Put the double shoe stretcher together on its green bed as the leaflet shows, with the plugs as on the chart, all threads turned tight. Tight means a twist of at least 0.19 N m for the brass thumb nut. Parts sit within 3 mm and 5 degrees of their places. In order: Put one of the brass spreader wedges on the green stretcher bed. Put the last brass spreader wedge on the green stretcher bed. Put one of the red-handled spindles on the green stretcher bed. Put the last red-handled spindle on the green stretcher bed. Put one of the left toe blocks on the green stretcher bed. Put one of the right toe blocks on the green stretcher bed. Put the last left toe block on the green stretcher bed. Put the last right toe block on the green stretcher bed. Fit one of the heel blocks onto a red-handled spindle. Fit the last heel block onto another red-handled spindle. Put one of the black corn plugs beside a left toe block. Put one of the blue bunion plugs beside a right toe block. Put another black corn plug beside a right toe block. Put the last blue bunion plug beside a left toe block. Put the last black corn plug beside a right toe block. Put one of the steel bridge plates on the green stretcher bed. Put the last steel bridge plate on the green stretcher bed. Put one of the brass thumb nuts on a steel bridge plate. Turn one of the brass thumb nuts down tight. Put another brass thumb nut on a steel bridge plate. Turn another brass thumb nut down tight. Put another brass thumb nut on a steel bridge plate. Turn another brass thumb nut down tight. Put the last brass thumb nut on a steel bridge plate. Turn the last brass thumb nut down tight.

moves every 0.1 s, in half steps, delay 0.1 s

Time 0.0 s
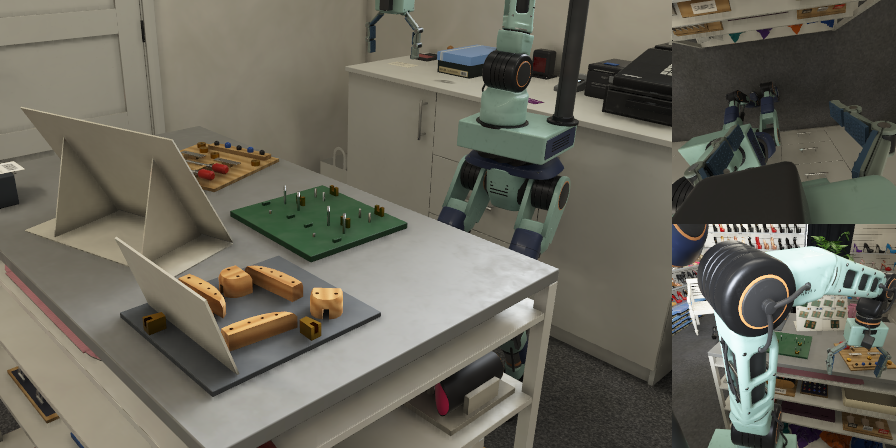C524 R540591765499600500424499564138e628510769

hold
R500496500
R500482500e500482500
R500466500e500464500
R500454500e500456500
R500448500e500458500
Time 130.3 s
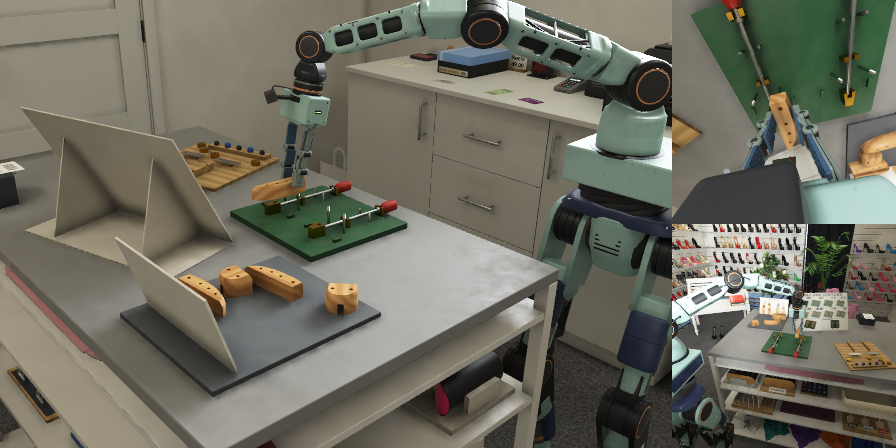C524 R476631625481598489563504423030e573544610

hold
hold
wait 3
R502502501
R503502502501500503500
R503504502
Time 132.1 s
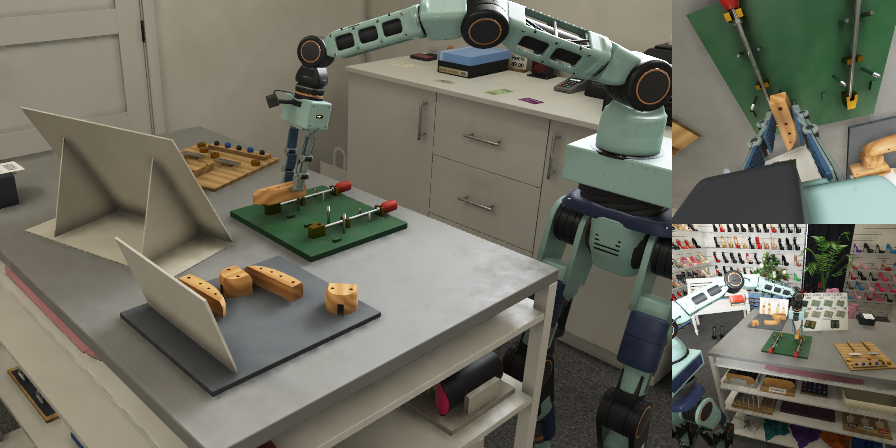C524 R477634625481598489564504423030e573544610

R500504500
R500504500
R500504500
R500506500
hold
R500500500
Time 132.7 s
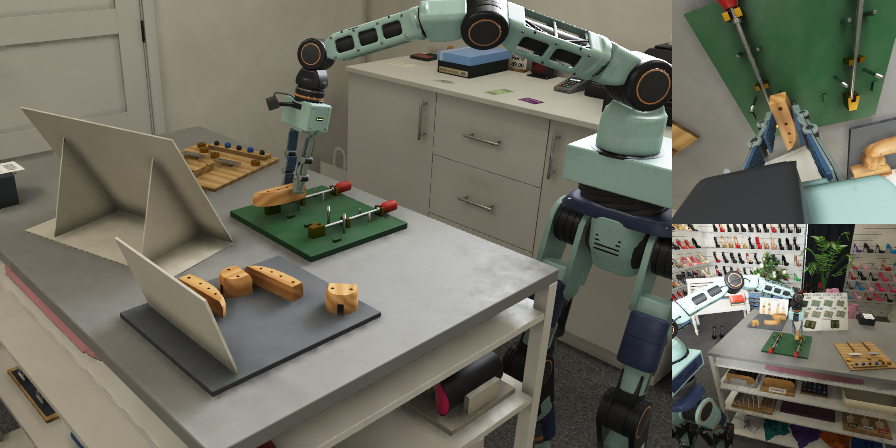C524 R477635625481597489564504423030e573545610

hold
hold
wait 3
R497502501500498500500
R494502501
R499502502
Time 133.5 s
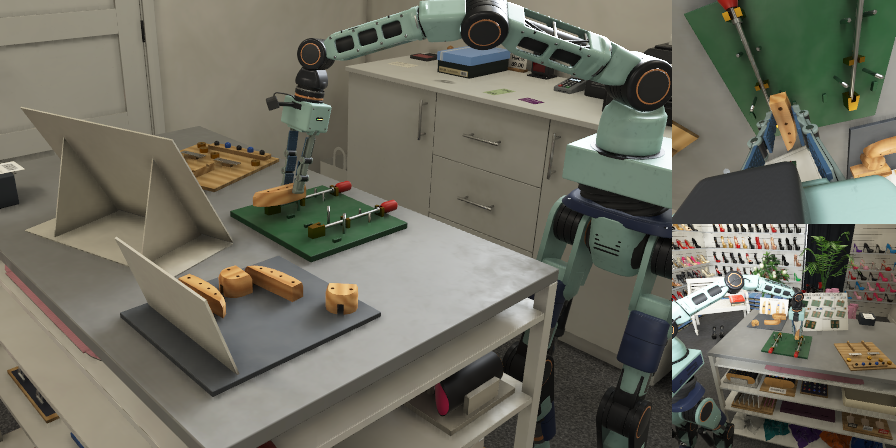C524 R477635625481598489564504423030e572545610

R504504501502500501500
R504504498
R499504497
R499504502
R498504506
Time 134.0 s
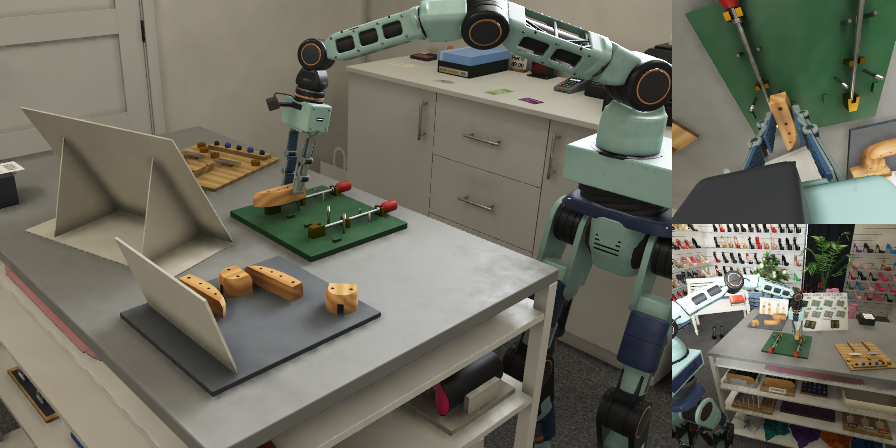C524 R477635625481598490564505423030e573545610

R497504508
R497504505
R499504502
R501506498
hold
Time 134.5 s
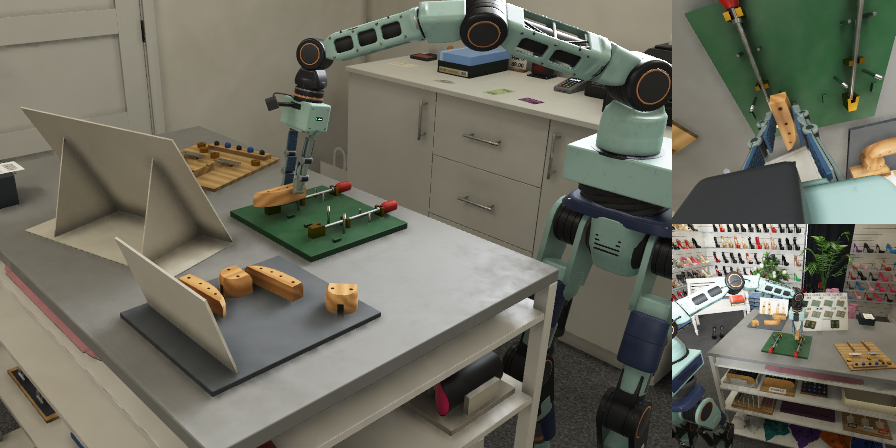C524 R477635625481598489564504423030e572545611

R499506502
hold
R499508502
hold
hold
R496506499
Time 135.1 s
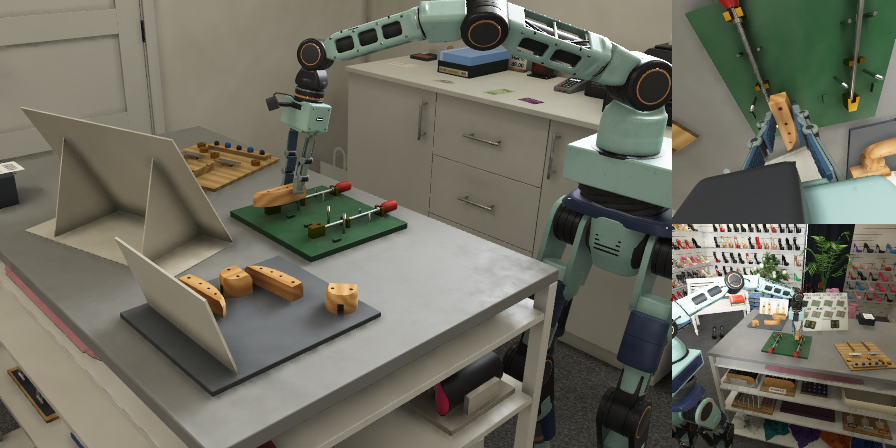C524 R477635625481598489564504423030e572545610

R497504498500502500500
R499504502
R502504504
R501500506
R497498505
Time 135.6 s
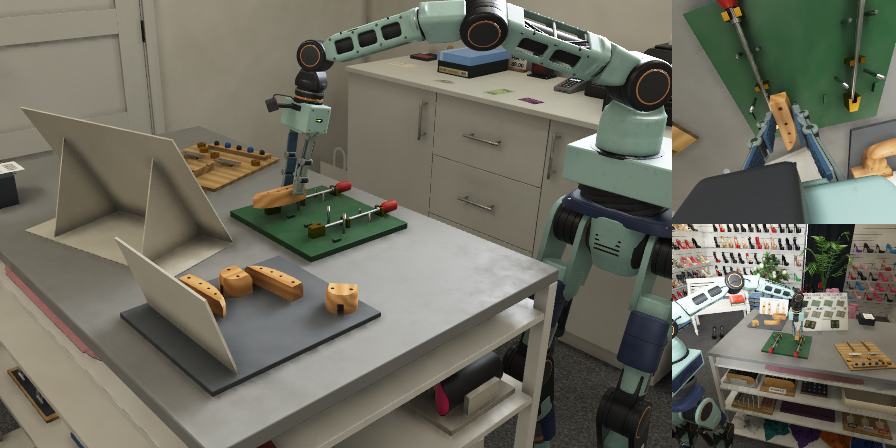C524 R477636625481598489564504423030e572545610

R500498500
R502500497
R498500499
R494500501
R499500502
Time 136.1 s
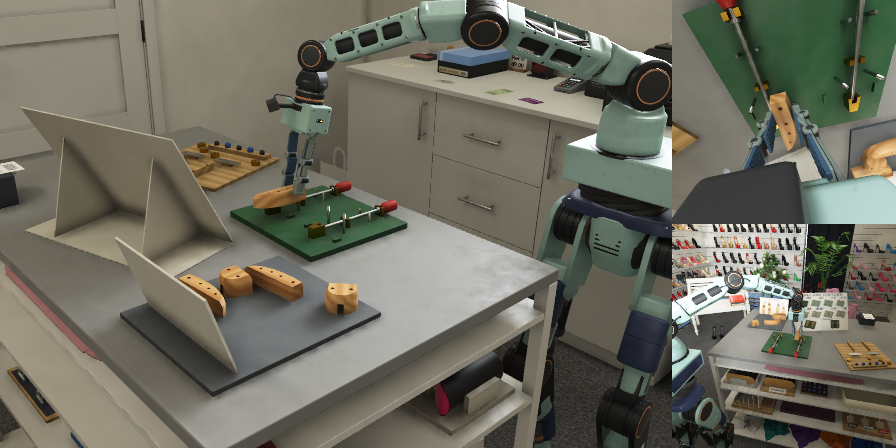C524 R477636625481598490564504423030e572545610

R506500502
R504500498
R499500497
R499500502
R500500507
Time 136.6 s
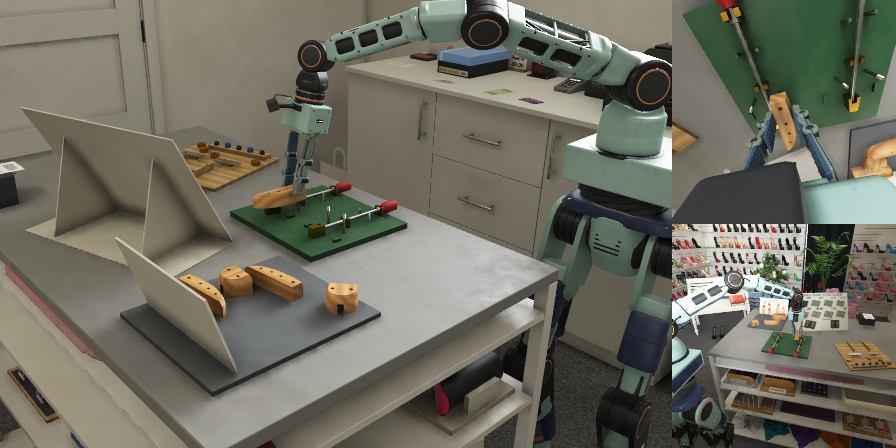C524 R477636625481598490564504423030e572545610

R499500504
R499500502
R500502500
hold
hold
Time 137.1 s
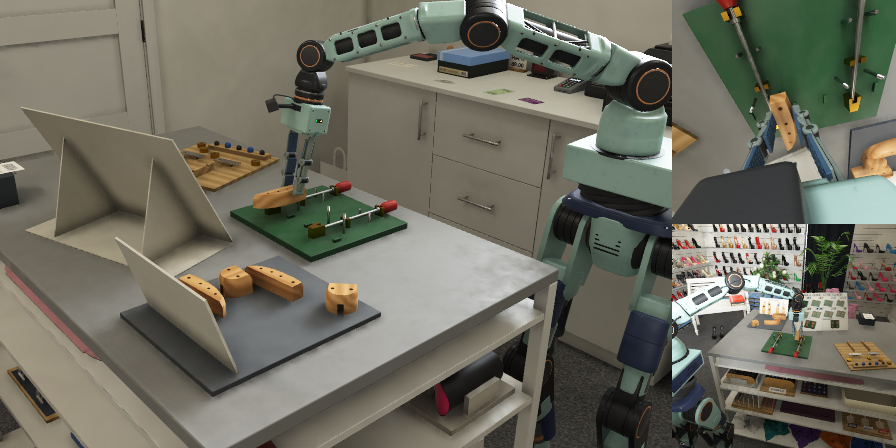C524 R477636625481598489564504423030e572545610

hold
R500502500
R500506500501500503500
R498510499
R498508499502498501500
R500510500
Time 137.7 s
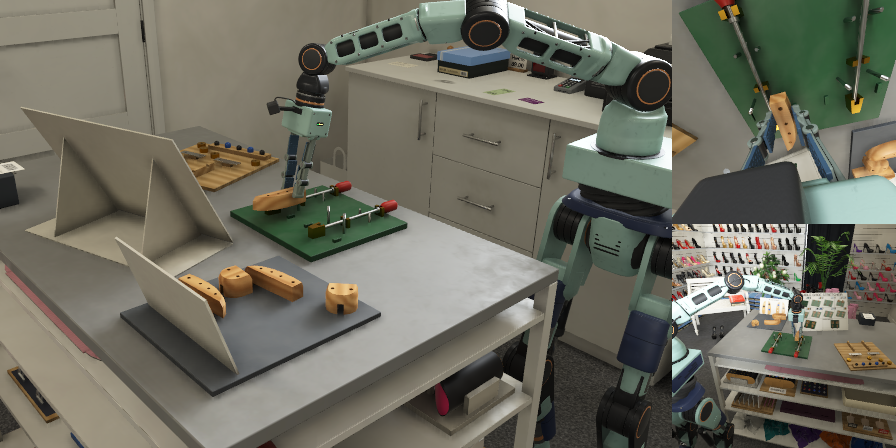C524 R477638625480597490564505423030e573545610

R500510500
R500512500
R500510500
R500512500
R500510500
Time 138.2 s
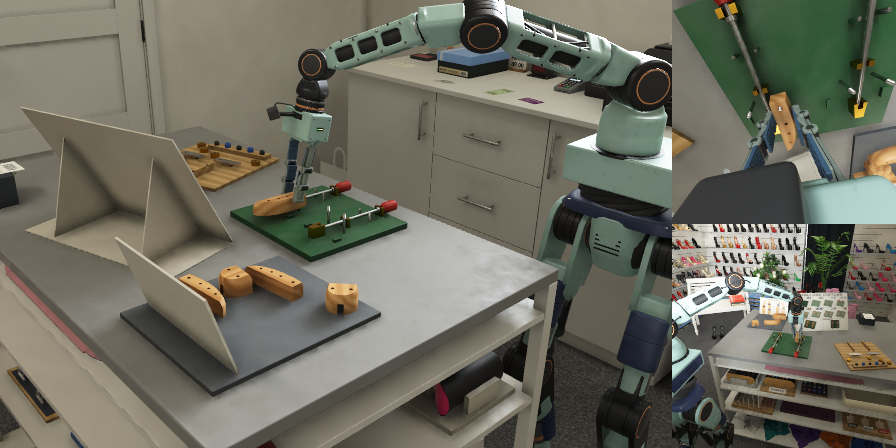C524 R477640625480598490564505423030e572546609

R500510500
R500510500
R500512500
R498512499
R498510499
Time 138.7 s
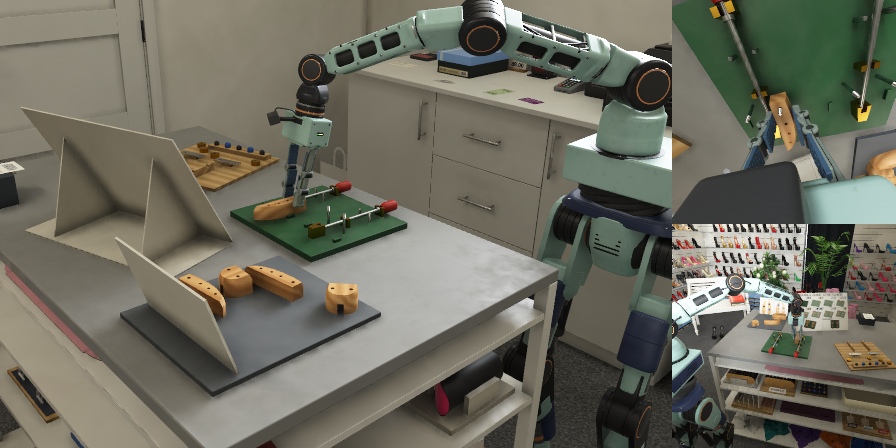C524 R477643625480598490564505423030e572548610

hold
hold
R500500500500500500500
hold
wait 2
R500502500500500500512
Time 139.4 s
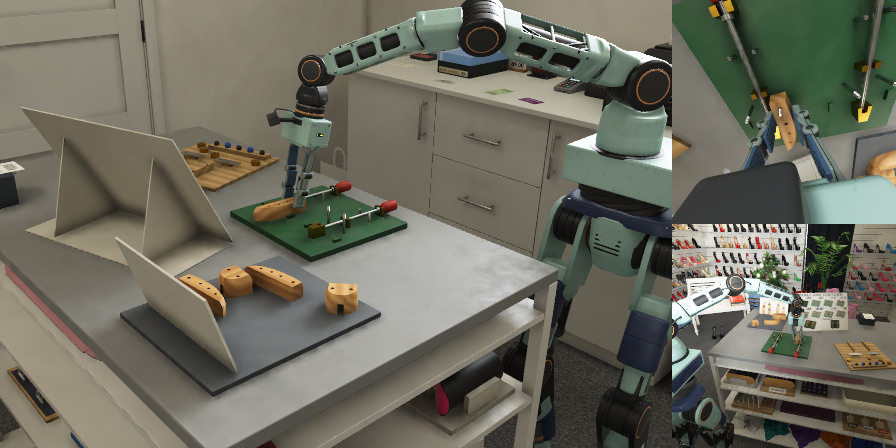C524 R477643625480598490564505423030e571548610

hold
hold
hold
R497496501
R497490501
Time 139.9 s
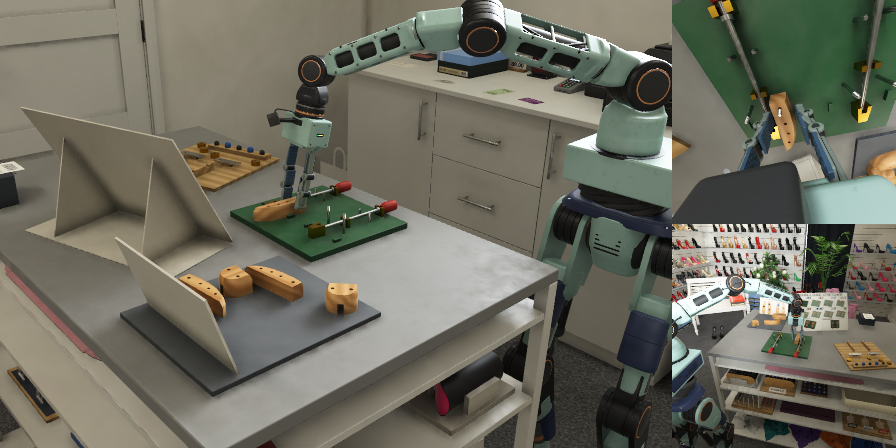C524 R477643625480598490564505423042e571548610

R502476497502500501500
R512456489
R526448471502492501500
R543462452505470503500
R560478434509452504500
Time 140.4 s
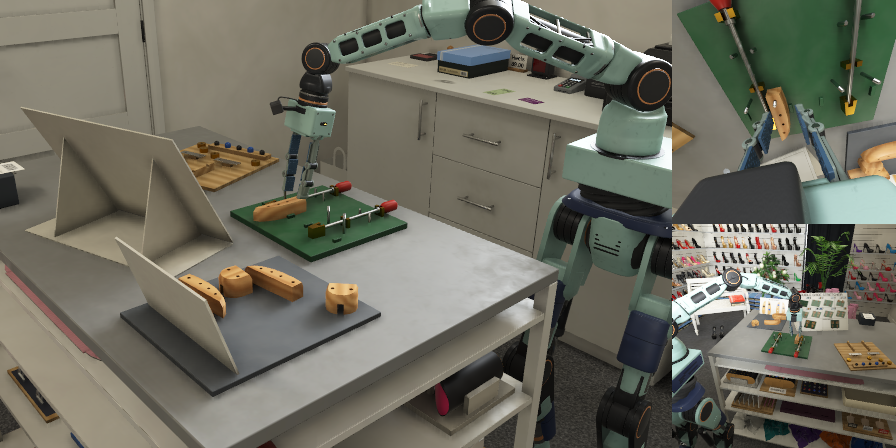C524 R479635622480597490566506425042e575540607

R574486419509444504500
R581490412509442504505
R581494412511444502500
R579496411511446502500
R578496413509444504500
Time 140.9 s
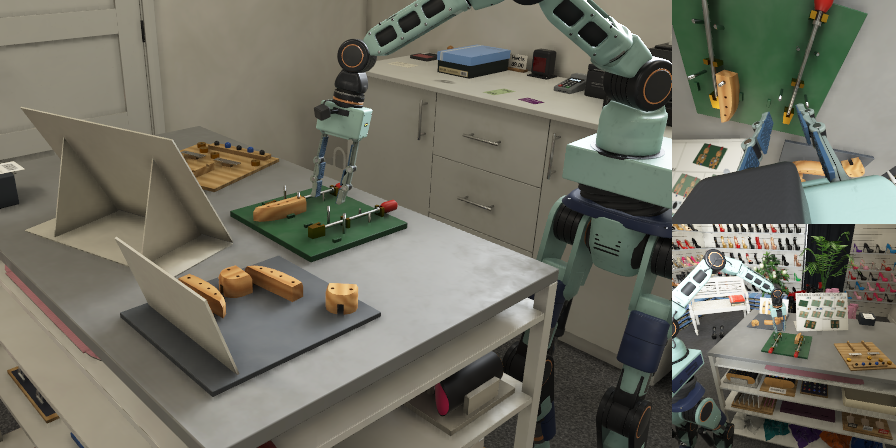C524 R499631600480597489593515467047e589521595

R581494412509444504500
R583494413509444504500
R582494410509444504500
R581494412509444504500
R581494412508444503500
